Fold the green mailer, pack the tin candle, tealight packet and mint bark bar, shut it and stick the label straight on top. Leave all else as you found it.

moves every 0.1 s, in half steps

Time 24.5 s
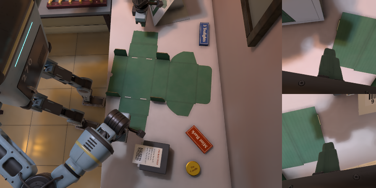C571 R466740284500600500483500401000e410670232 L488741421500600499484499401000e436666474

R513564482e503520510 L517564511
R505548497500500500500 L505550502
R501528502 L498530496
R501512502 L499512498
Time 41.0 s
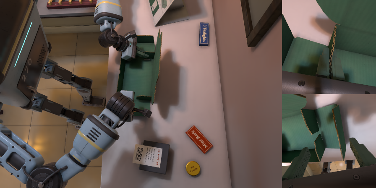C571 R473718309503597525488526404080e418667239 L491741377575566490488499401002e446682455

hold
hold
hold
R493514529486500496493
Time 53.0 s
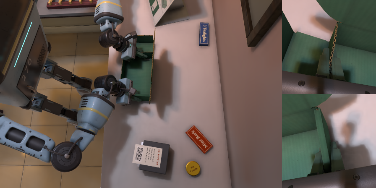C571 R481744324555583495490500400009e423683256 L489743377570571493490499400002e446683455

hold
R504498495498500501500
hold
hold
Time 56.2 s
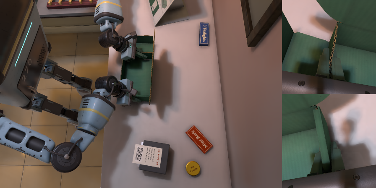C571 R480745323552585495490501400010e423683255 L489743377570571492489499401002e446683455

R504492500
hold
hold
hold
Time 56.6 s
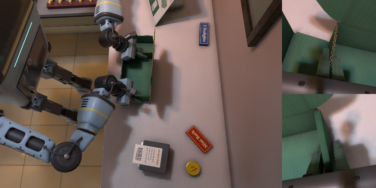C571 R481744323554584494489500401019e423682256 L489743377570571492489499401002e446683455

R503498501
R503494501
R502496499500500500488
hold
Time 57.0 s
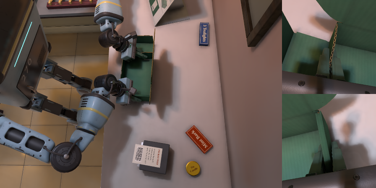C571 R481742323554584494490500401009e423682255 L489743377570571492489499401002e446683455

R502504499498500501500
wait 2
R502504499500500500497
hold
R502504499
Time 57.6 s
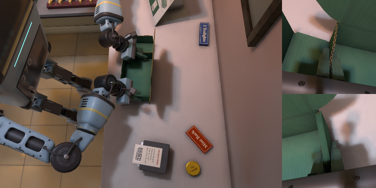C571 R481743323554584494490500401009e423682255 L489743377570571492489499401002e446683455

R502512499
R501526497
R500538496
R501552493
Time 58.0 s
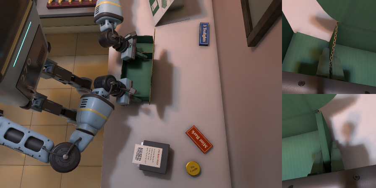C571 R481743323555583495490501400009e423682255 L489743377570571492489499401002e446683454

R500558491
R498556492498502505508
hold
R501546493
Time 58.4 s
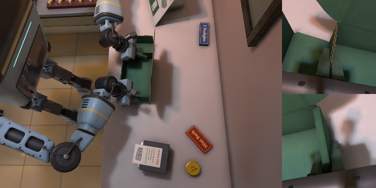C571 R480746323552585495490501400010e423683256 L489743377570571492489499401002e446683454

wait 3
R505542493
R505544493
R505548493
R505550493
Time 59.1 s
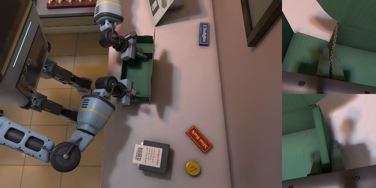C571 R480746323552585496490501400010e423684256 L489743377570571492489499401002e446683454

hold
hold
R505534493e496510502 L499528507502498504500
R505518493e499502498 L499526507501498506500
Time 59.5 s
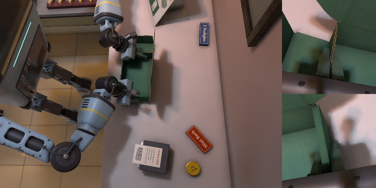C571 R480746323551586496490501400009e423683256 L489743377570571492489499401002e446683455

R505504493 L499524507501498511500
R507490492 L499522507502498512500
R507490492 L499522507503498514500
L498522508
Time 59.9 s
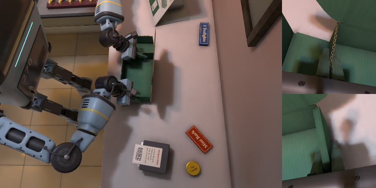C571 R480744323552585495490500400009e423682255 L489743377568573491489498401002e446682455

R503510496
R503522496
R503530496
R501538497
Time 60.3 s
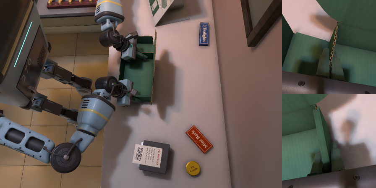C571 R481745323553585496491501400009e423683255 L489743377568573492489499401002e446682455

R500540496
hold
hold
hold
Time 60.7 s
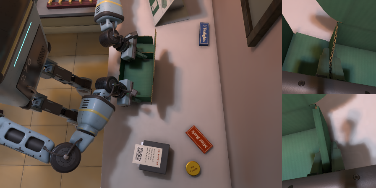C571 R481745323553585496490501400009e423683255 L489743377568573492489499401002e446682455

hold
hold
hold
hold
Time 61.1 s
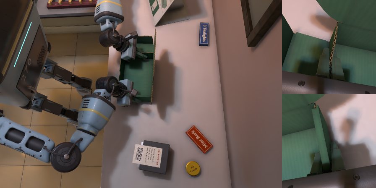C571 R481746323552585495490500401010e423683256 L489743377568573492489499401002e446682455

R502536495
R502540495
R502546495
R502548495
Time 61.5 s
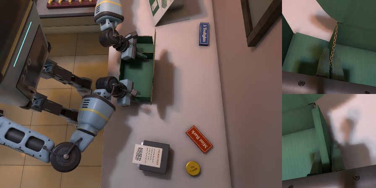C571 R481746323552585495490501401010e423683256 L489743377568573492489499401002e446682455

R502548495
hold
hold
R503548494496502493510
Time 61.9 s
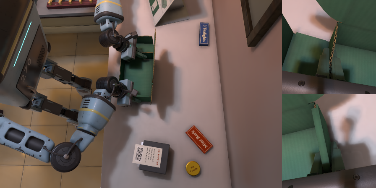C571 R480746323551586495490501400012e423683256 L488743377568573492489499401002e446682455

R502548492489500492507
R502548487483500493506e504514520
R503548485478502493500
R503546485477502492500
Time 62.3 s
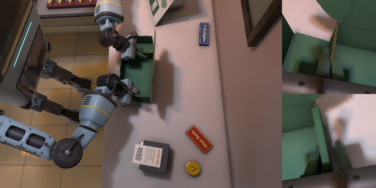C571 R480746322549586487491490401025e425682258 L488743377568573492489499401002e446682455

hold
hold
hold
hold
R503546489486500491500
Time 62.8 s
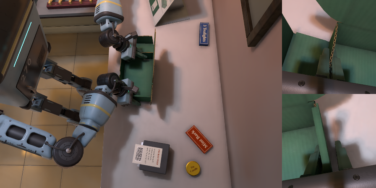C571 R480746321549586485491488401026e425682259 L488743377568573492489499401002e446682455

R504544486481500490500
R504544486484502491500
R503542489490504490500
R503528494501506488500
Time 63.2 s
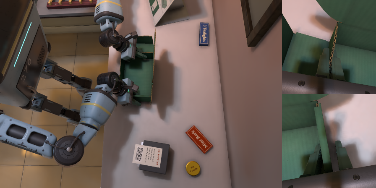C571 R480746321550585484493485401026e426681260 L488743377568573492489499401002e446682455

R504512498509506488500
R504496503517502489500
R506484506519500490500e488496473
R505484504513500491500
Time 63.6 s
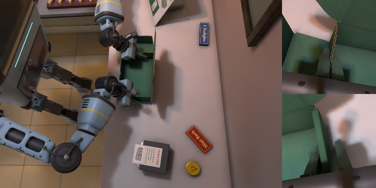C571 R481743322553585494491499400025e423682255 L489743377568573492489499401002e446682455

hold
R502502504 L499522507502498508500
hold
hold
hold
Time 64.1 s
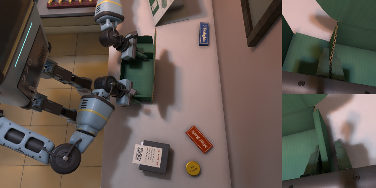C571 R481743322554584495491500400025e423681254 L489743377568573492490499401002e446682455

R501506502
R501508502
hold
hold
hold
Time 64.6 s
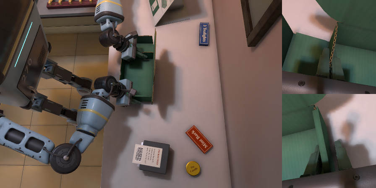C571 R481743322554584495491500400025e423682254 L489743377568573492490499401002e446682455

R503516501500498500484 L498516505502498508510
R505526502 L498512505503498510520e505492497
R505518502500498500500 L502498504503500505500
R502514499500500500497 L501492502
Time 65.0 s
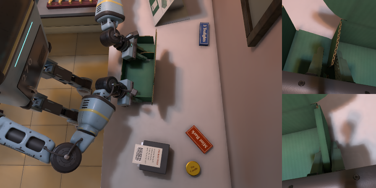C571 R482745323554584496492500400010e423682255 L488743378566575493490499401022e447681455

R499514498 L500496500
L499494498
L488460502500498509500
L474422507501496518515e509454516
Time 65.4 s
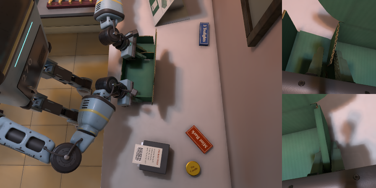C571 R482745323554584496492500400009e423682255 L487738378564577494491499400022e447679456

L473414517496498527500e501440531
L478428530492502536531e485440549
R499514498498500501500 L485452544487508543500
L492474552481510549529
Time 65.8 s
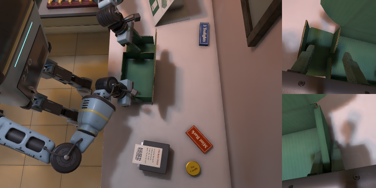C571 R482745323554584496492500400009e423682255 L482723384542590488490491401059e444666466

L495482555477510551500
L494484548480510547500
L497488529487506530500
hold
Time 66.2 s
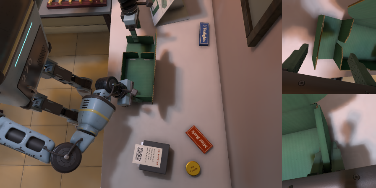C571 R482745323554584496492500400009e423682255 L481719394512596473489474404080e436662475

L500502500
hold
hold
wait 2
L502504499
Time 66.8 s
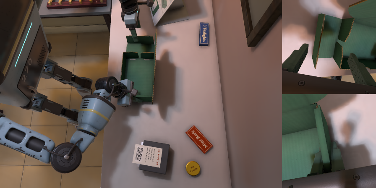C571 R482745323554584496492500400009e423682255 L481719394511596473490474404080e436662475

hold
hold
hold
L513530495480502513512
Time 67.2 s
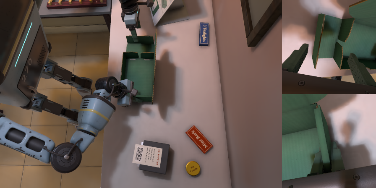C571 R482745323554584496492500400009e423682255 L481720393510595471489472405080e436662475

L525558491460504524520
L527576490453504523500
L520578487452504517500
L510564481464500510500e497540490
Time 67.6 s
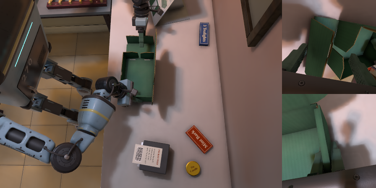C571 R482745323554584496492500400009e423682255 L486736391495581441494441420092e435671474

L503542476479498502512e502526487
L500512470488500499500
L497490470496500500494
L499470469498500501500
